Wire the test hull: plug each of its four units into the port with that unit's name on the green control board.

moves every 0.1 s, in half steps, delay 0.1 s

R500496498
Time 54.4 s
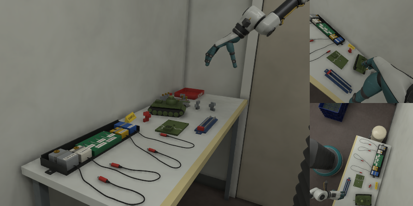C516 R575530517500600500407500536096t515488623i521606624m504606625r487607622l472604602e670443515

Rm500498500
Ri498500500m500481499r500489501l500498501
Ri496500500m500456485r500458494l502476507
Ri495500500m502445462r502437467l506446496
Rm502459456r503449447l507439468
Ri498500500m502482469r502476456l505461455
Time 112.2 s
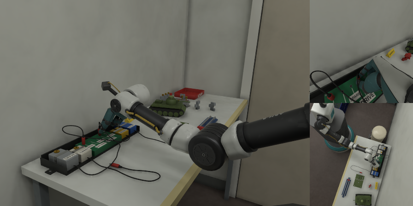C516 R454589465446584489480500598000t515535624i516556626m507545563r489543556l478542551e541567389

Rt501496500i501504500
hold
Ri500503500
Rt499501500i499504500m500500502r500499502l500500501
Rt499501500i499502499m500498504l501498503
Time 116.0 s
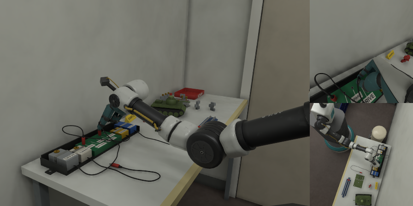C516 R454586464446584489480500598000t515537625i517554626m507543565r490541558l479540553e540566389

R503510495
R503512495
Rm500501499r500501499l500501499
hold
R501512496
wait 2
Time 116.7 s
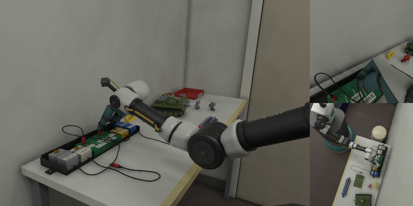C516 R454586464446583490480499598000t516537625i517554626m507545563r490543556l478542551e540566389

R504516497
R504520497
R504522497
R503526495
R503528495
R503532495
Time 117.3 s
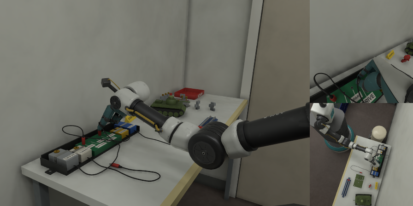C516 R454586465445583490480499598000t517537625i518554626m507545563r490543556l478542551e541566389

hold
R503530493
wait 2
R501518494
R501512496
R501506496
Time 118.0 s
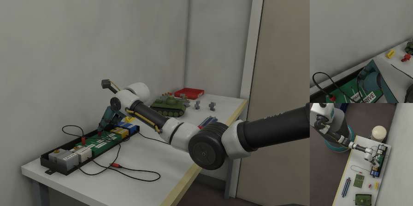C516 R454587465445583490480499598000t517537625i518553626m507545563r490543556l478542551e541566389

R502500498
R502496498
R502492498
R500490498
R500490498
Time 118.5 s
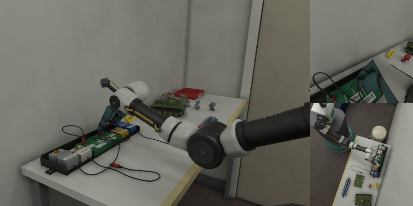C516 R454587465446584489480500598000t516537625i517553626m507545563r490543556l478542551e540566390

R502490498
hold
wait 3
R502488500
hold
R504488499
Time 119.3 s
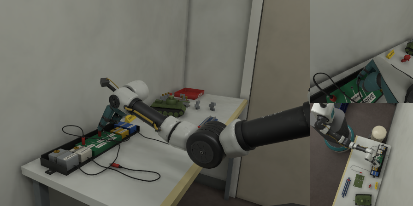C516 R454586465447584489480500598000t514537625i517553626m507545563r490543556l478542551e540566390

R504490497
hold
hold
Rt502513496i501487495
Rt502506498i500495498m500499504r500499503l501499502
Rt502497499i499506499m500498507r500499504l501498505
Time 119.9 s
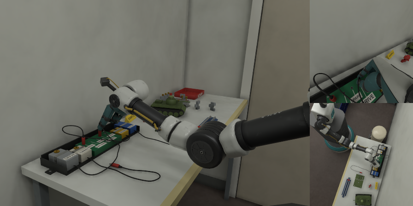C516 R454586465446584489480500598000t513537625i516553626m507545563r490543556l478542551e540566390

Rt502493500i499511500m500499506r500498508
Rt502492500i499512499m500500506r500499505l500499504
Rt500494500i499508500m500501504r500500502
Rt500498500m500500502r500500502l500500502
Rm499500502
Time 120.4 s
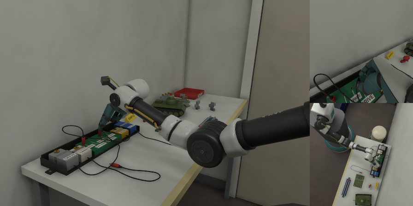C516 R454585465446584489480500598009t515529624i516564625m507544572r490541563l478539557e540565390

Rl500500502
R501498496r500500502
Rm500500501
R502498498r500499501l501500501
R506494497
